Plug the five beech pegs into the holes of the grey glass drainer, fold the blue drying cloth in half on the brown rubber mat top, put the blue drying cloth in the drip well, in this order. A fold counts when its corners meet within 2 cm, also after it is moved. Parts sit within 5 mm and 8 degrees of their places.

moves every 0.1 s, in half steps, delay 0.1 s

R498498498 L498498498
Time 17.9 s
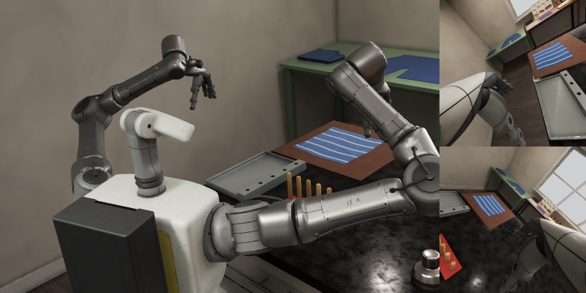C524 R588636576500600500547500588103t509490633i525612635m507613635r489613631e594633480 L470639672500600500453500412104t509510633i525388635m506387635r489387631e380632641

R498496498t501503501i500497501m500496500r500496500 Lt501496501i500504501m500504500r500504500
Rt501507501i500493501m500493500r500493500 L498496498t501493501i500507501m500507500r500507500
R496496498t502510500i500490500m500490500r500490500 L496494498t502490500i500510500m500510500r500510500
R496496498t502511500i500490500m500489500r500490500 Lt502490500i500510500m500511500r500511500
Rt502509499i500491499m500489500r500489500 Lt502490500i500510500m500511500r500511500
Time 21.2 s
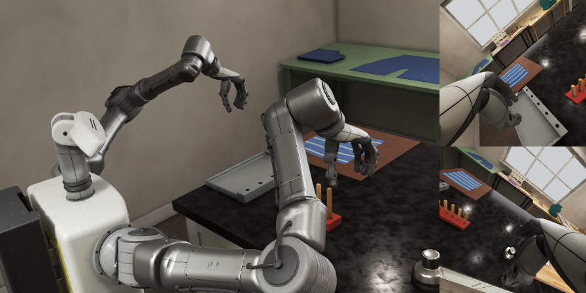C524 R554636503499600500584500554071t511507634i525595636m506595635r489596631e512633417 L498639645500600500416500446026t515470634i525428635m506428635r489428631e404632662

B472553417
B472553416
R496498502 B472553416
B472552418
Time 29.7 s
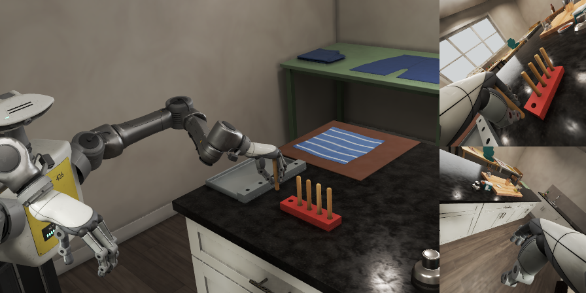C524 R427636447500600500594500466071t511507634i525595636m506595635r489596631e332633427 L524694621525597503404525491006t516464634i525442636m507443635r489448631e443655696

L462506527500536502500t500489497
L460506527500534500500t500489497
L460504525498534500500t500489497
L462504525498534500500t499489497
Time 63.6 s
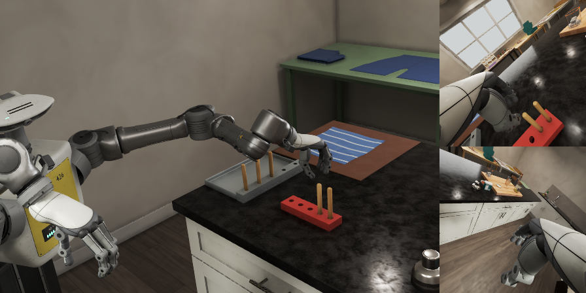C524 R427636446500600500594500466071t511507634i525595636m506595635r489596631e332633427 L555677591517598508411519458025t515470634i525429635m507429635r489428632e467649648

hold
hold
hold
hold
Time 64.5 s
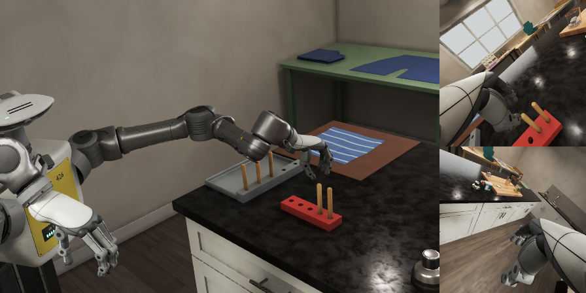C524 R426636446500600500594500466071t511507634i525595636m506595635r489596631e332633427 L555677591517598508411519458025t515470634i525429635m507429635r489428632e468650646

hold
hold
L498522502502498498500
L498546502502498496500
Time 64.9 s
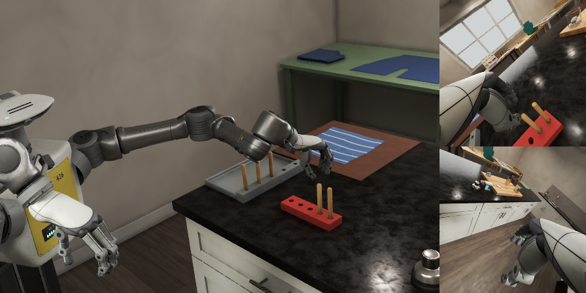C524 R426636446500600500594500466071t511507634i525595636m506595635r489596631e332633427 L555678592517598508411519458025t515470634i525429635m507429635r489428632e468650646

L500566502502498496500
L498574502e502538500
L498578502500500496500e500538502
L496576502e500542500
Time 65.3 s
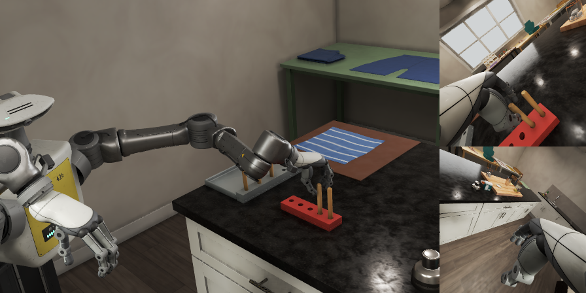C524 R427636446500600500594500466071t511507634i525595636m506595635r489596631e332633427 L555693592519598510412522457025t515470634i525429635m507429635r489428632e468657647

L496566502500500498500e500536496
L498552502502500498500i500501500m500501500r500502500
L498530502t501497500i500504500m500505500r500506500
L498512502
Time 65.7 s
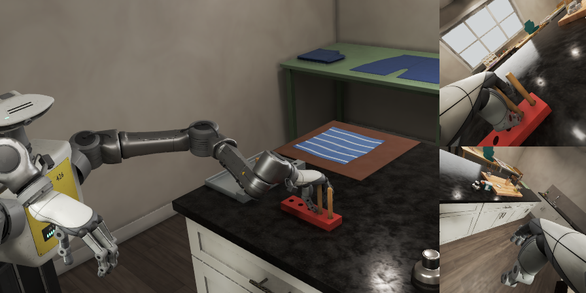C524 R427636446500600500594500466071t511507634i525595636m506595635r489596631e332633427 L555706592521597511413524457025t515470634i525429635m507429635r489429632e467664648

Li500504500m500505500r500506500
Lt500502500i500504500m500505500r500506500
Li500504500m500505500r500506500
Li500505500m500505500r500506500
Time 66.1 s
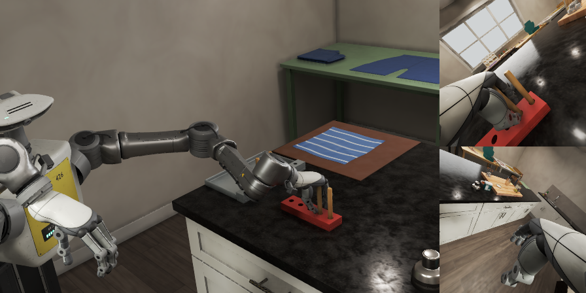C524 R426636446500600500594500466071t511507634i525595636m506595635r489596631e332633427 L555706592522597511413524457018t515469634i525435635m507436635r489437632e467665648

Li500505500m500505500r500506500
Li500505500m500505500r500505500
Li500505500m500505500
Li500505500m500504500
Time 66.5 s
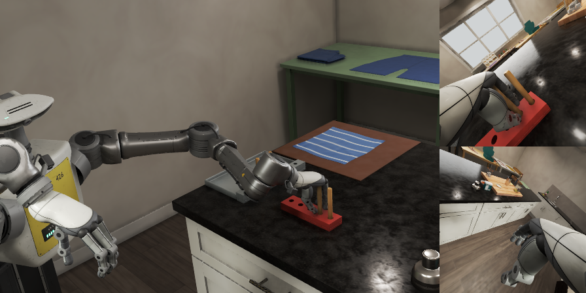C524 R426636446500600500594500466071t511507634i525595636m506595635r489596631e332633427 L555706592522597511413524457013t515471634i525440635m507442635r489444632e467665648

Lt500497500i500501500m500501500
Lt501492499i499503499m499501499r500503500
Lt501488498i499505498m499502499r500504500
Lt501488497i499505497m500503498
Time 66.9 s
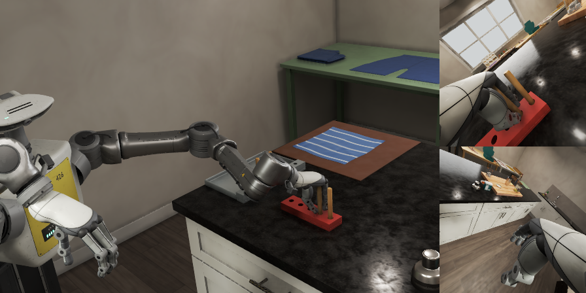C524 R426636446500600500594500466071t511507634i525595636m506595635r489596631e332633427 L555706592522597511413524457008t516468634i525443635m506445635r489446632e467665648

Lt501488498i499507498m500503499
Lt501489497m500503499
Lt501489497
Lt501489497i498507497
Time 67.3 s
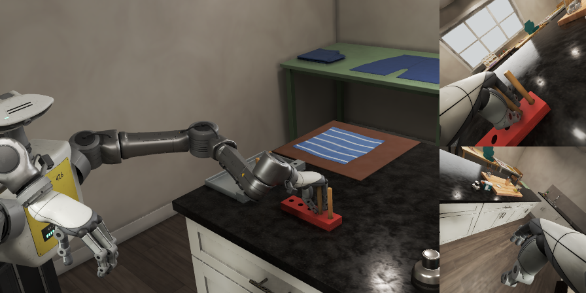C524 R426636446500600500594500466071t511507634i525595636m506595635r489596631e332633427 L555706592521597511413524457006t516466634i525443636m506446635r489448632e467665647

L498500504t500489497
L498484504t500489497
L498462504t500489497
L498442506t500489497
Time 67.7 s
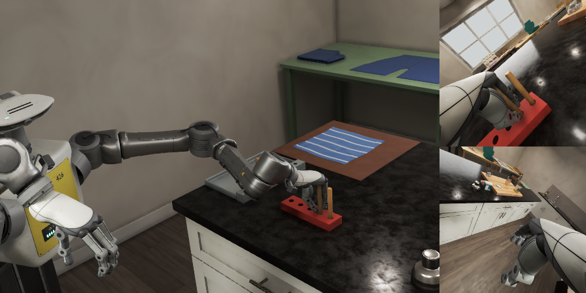C524 R427636446500600500594500466071t511507634i525595636m506595635r489596631e332633427 L555704592521597511413524457006t516466634i525443636m506446635r489448632e467664648

L496434514t500489497
L491450534500512500500t500489497
L487474558500524500500t500489497e479478578
L487490580500532500500t500489497
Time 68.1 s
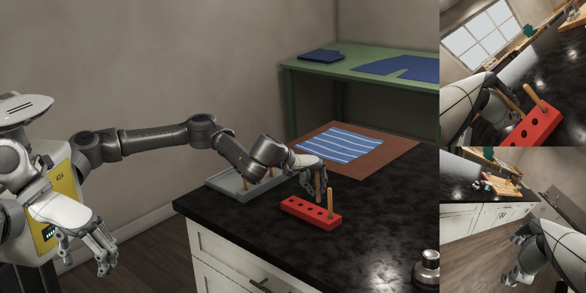C524 R426636446500600500594500466071t511507634i525595636m506595635r489596631e332633427 L554694595522597510411524460006t516466634i525443636m506446635r489448632e467659652

L486498592498534500500t500489497
L482500594498536500500t500489497
L482500592498536500500t500489497
L484500592500536500500t500489497
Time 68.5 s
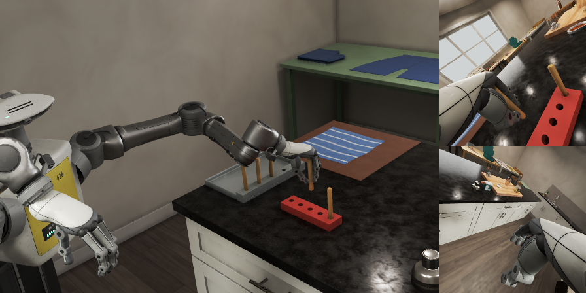C524 R427636447500600500594500466071t511507634i525595636m506595635r489596631e332632427 L551693615524597504404524487006t516466634i525443636m506446635r489448632e458656676

L484500594500534500500t500489497e439474579
L484502594498534502500t500489497
L482500592498536502500t500489497
L484498594498536500500t500489497
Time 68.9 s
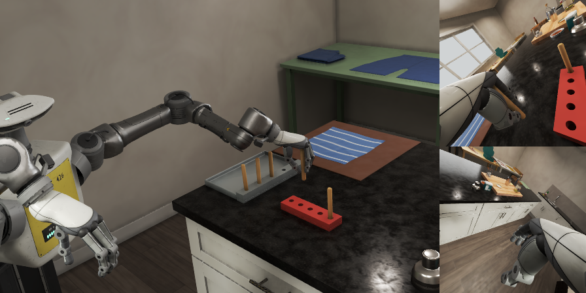C524 R427636447500600500594500466071t511507634i525595636m506595635r489596631e333633427 L548693635524597497404524512006t516466634i525443636m506446635r489448632e444651695

L484498594498534500500t500489497
L482500592500534500500t500489497
L482502588500534500500t500489497
L471508577500534500500t500489497
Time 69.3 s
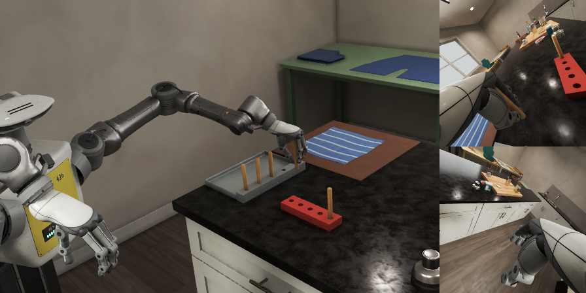C524 R427636447500600500594500466071t511507634i525595636m506595635r489596631e333633427 L545694655522597491410524537006t516466634i525443636m506446635r489448632e432644705

L461512563500534500500t499489497
L457514543500530500500t499489497
L458516521500524502500t499489497
L472512506500514502500t499489497
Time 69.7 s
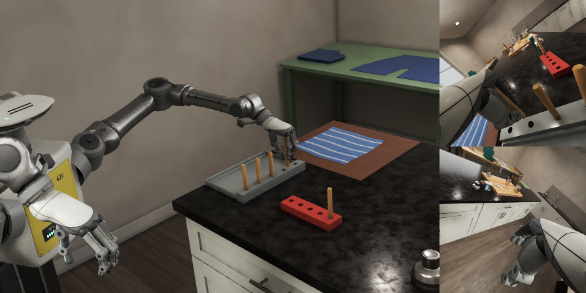C524 R427636447500600500594500466071t511507634i525595636m506595635r489596631e333633427 L538697667521597486421525556006t516466634i525443636m506446635r489448632e425641709

L488504500t499489497
Lt499489497m500502499
Lt499489497
Lt499489497
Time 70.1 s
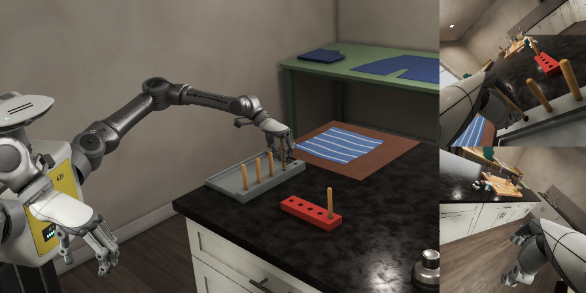C524 R427636447500600500594500466071t511507634i525595636m506595635r489596631e333633427 L536698667519597485423524559006t516466634i525443636m506446635r489448632e423641710

Lt499489497
Lt499489497
Lt499489497
Lt499489497
L496496496t499489497
Lt499489497
Lt499489497
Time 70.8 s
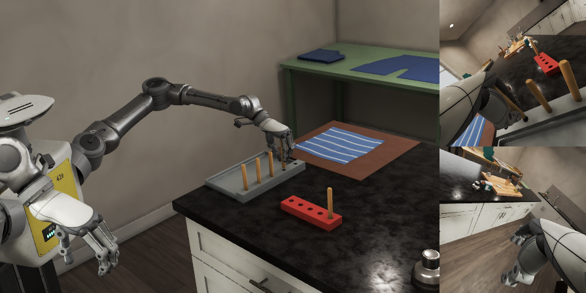C524 R427636447500600500594500466071t511507634i525595636m506595635r489596631e333633427 L535698667519597485423524559006t516466634i525443636m506446635r489448632e423641710

L498498500t499489497
Lt499489497
Lt499489497
L496500500t499489497
L494504502t499489497
L496506502t498489497
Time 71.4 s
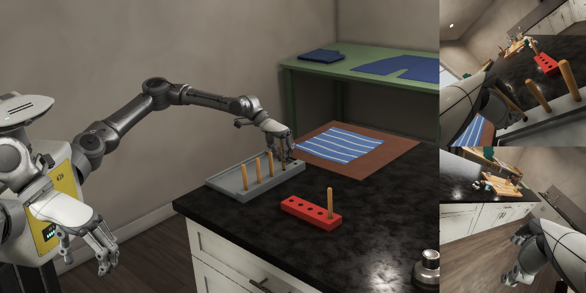C524 R427636447500600500594500466071t511507634i525595636m506595635r489596631e333633427 L535698667519597485423524559006t516466634i525443636m506446635r489448632e423641710

L498508500t498489497
L498510498t498489497
L498510500t498489497
L498510500t498489497e508498496
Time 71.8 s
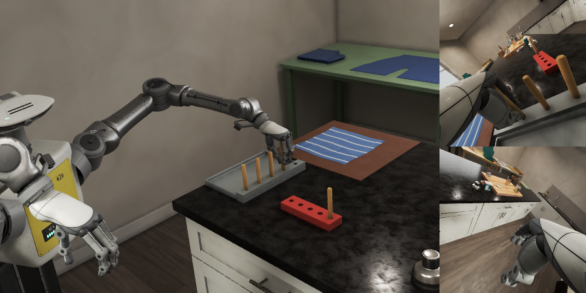C524 R427636447500600500594500466071t511507634i525595636m506595635r489596631e333633427 L535701667519597485423524559006t516466634i525443636m506446635r489448632e423641710

L498510500t498489497i499507497e508498496
Lt498489497e506506498
Lt498489497
Lt498490497i498506498
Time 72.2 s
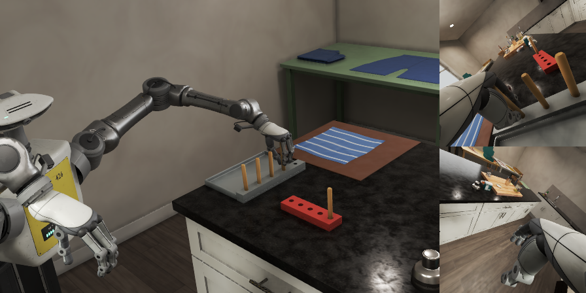C524 R426636447500600500594500466071t511507634i525595636m506595635r489596631e332633427 L535702667519597485423525559005t516466634i526443635m506446635r489448632e424641710

L498506498t498490497
Lt499493498i499504498m500501499
L498510498t500498500i500501500m500501500
L498512498t500501500i501500500m500499500
L498514498i500499500r500499500
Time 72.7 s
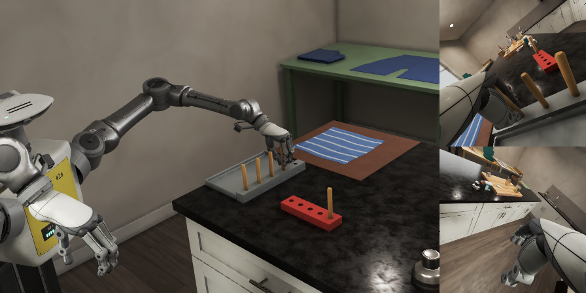C524 R426636447500600500594500466071t511507634i525595636m506595635r489596631e333633427 L535702667519597485423525559007t516467634i526442636m506446635r489448632e424641710

L498518498t500501500m500498500r500498500
L498520500i500498500
L498522500t500503500i500496500m500496500r500496500
L498524500t499507500i500490500m500488500r500491500
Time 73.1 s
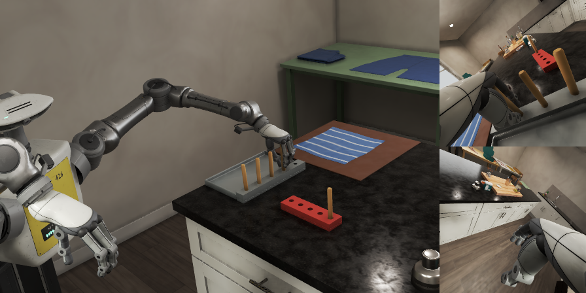C524 R426636446500600500594500466071t511507634i525595636m506595635r489596631e333633427 L535704667520597485423525559010t515469634i526441636m506444635r489446632e424642710

L498526500t498510499i500486500m500485500r500484500
L498526502t498510500i499486500m500484500r500481500
L496528502t498510500i499487500m500486501r500487500
L496528500t498511500i499490500m500488501r500486500
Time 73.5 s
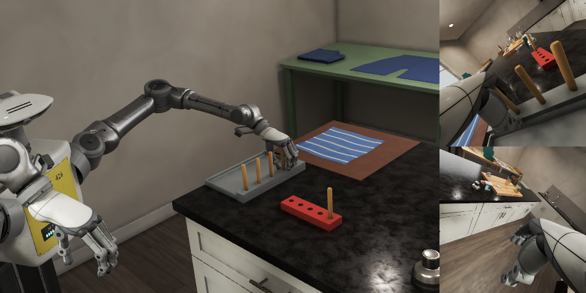C524 R426636446500600500594500466071t511507634i525595636m506595635r489596631e333633427 L535707667520597485423525559037t514479634i525426635m506427635r489429632e425643710

L498532500t499506500r500490500
L498534502t500501500
Lt500497500
Lt501496500
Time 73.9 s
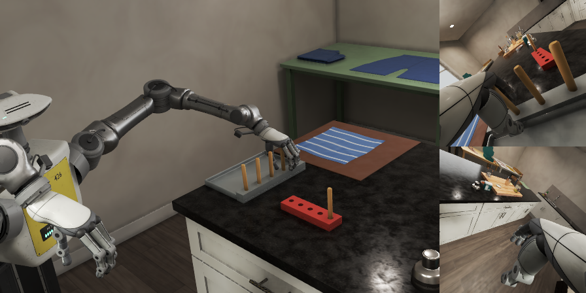C524 R426636446500600500594500466071t511507634i525595636m506595635r489596631e333633427 L535707666520597485423525559052t513486634i525418636m506417636r489417632e425644710

hold
L498526502t501497500i500503500m500503500r500503500
L498504502500494502500t501494500i500506500m500507500r500507500
L498474502500486502500t501491500m500506500r500510500
L498438502500480500500t502489501i500505500m500506500r500506500
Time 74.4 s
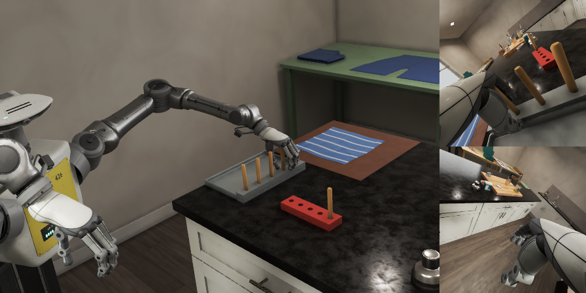C524 R427636446500600500594500466071t511507634i525595636m506595635r489596631e333633427 L535706667519597486421524557042t514480634i525422636m506422636r489421632e425643710

L496408500500476500500t501496500i500505500m500505500r500505500
L492396498500476498500t501497500
L496400494500476498500t500497499m500502499
L504408484500474500500t500501500
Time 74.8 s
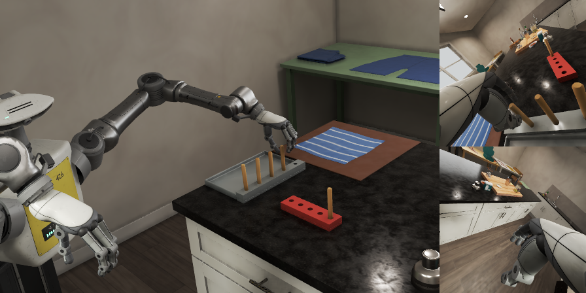C524 R426635447500600500594500466071t511507634i525595636m506595635r489596631e332633427 L535687667522597489413524542029t515472634i524427636m506428636r489428632e420636712

L511420468500470500500t500501500i500501500m500501500
L519448440500470502500t500496499i500503499m500502500e542506477
L525474414500470502500t501491498i500505498m500503499e563518465
L530492401500472500500t500499500i500499500m500499500r500499500e577524453
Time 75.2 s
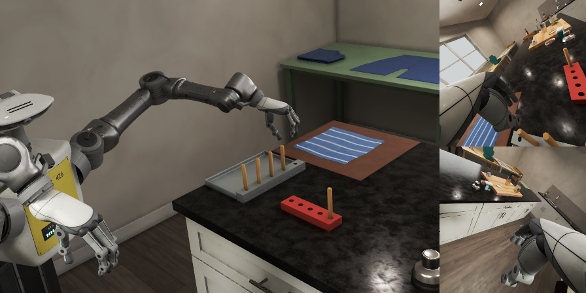C524 R427635447500600500594500466071t511507634i525595636m506595635r489596631e333633427 L538673657522597494405523522025t515470634i524430635m506429635r489428632e423635709

L530502397500474500500i500498501
L530506399500474502500m500498501
L530506401500474502500
L530506401500474500500r500501500
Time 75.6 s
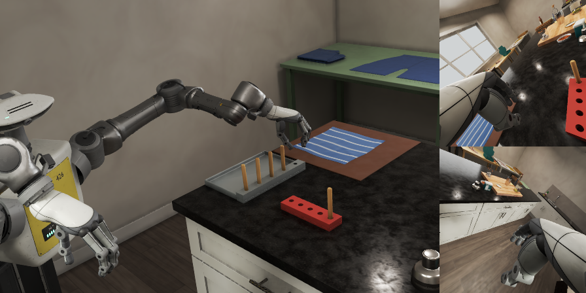C524 R427636447500600500594500466071t511507634i525595636m506595635r489596631e333633427 L545674636521598499402521502026t515470634i524429636m506428635r489427632e439640698

L530506399500474500500
L530506399502474502500
L530506399502474502500e566510387
L530504399500474500500e558508381
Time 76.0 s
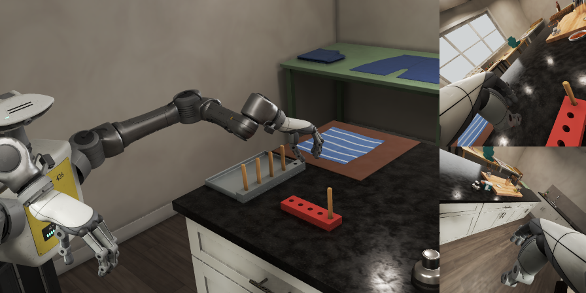C524 R427636447500600500594500466071t511507634i525595636m506595635r489596631e332633427 L552675614520598503404520483026t515471634i524429636m506428635r489428632e456645678

L530504401500474500500e550506373
L528506403500474502500
L526504410500476500500
L521504430502482500500
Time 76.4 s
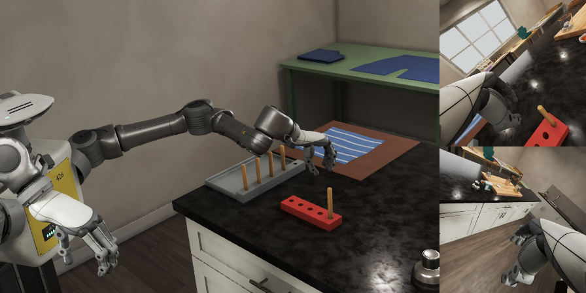C524 R427636446500600500594500466071t511507634i525595636m506595635r489596631e332633427 L559676592518598506409519464026t515471634i524429636m506428635r489428632e466646651

L515502456502488500500
L506500482
L500500498
hold
